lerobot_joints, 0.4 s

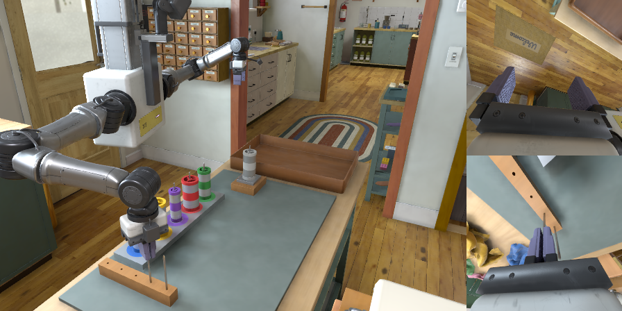R joints 65 97 -72 97 -88 84 -139, 354 -637 963, 0 0 -100, 65 76 0, 3. L joints -5 89 32 113 100 -116 24, 345 517 1135, 0 0 -100, 0 -100 0, 94. Torso joints 459. Base. Camera 698 -1266 1513, -19 90 -40, 98 21 0
{"right_j1.pos": 65.4, "right_j2.pos": 96.7, "right_j3.pos": -71.8, "right_j4.pos": 97.0, "right_j5.pos": -87.9, "right_j6.pos": 83.6, "right_j7.pos": -138.6, "right_grip.pos": 3, "left_j1.pos": -4.7, "left_j2.pos": 88.7, "left_j3.pos": 32.0, "left_j4.pos": 112.6, "left_j5.pos": 99.9, "left_j6.pos": -115.6, "left_j7.pos": 24.4, "left_grip.pos": 100, "t1.pos": 459.1, "forward.pos": 0.0, "left.pos": 0.0, "turn_left.pos": 0.0}

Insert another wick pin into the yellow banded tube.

{"right_j1.pos": 67.3, "right_j2.pos": 97.0, "right_j3.pos": -67.6, "right_j4.pos": 97.2, "right_j5.pos": -87.2, "right_j6.pos": 89.6, "right_j7.pos": -138.5, "right_grip.pos": 0, "left_j1.pos": -4.7, "left_j2.pos": 88.7, "left_j3.pos": 32.0, "left_j4.pos": 112.6, "left_j5.pos": 99.9, "left_j6.pos": -115.6, "left_j7.pos": 24.4, "left_grip.pos": 100, "t1.pos": 459.1, "forward.pos": 0.0, "left.pos": 0.0, "turn_left.pos": 0.0}
